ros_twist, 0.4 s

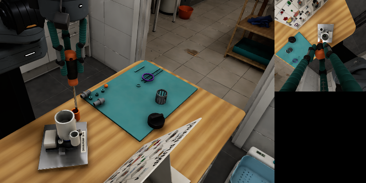R 453 83 325, 0 -1 -100, 10 -99 1, 31. Base. Camera 880 -180 672, -47 60 -65, 74 67 8

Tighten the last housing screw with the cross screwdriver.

twist: {linear: {x: 0.001, y: -0.002, z: 0.005}, angular: {x: 0.00, y: 0.01, z: 1.75}}
gripper: {position: 0.018}
cmd_vel: {linear: {x: 0.000, y: 0.000}, angular: {z: 0.000}}
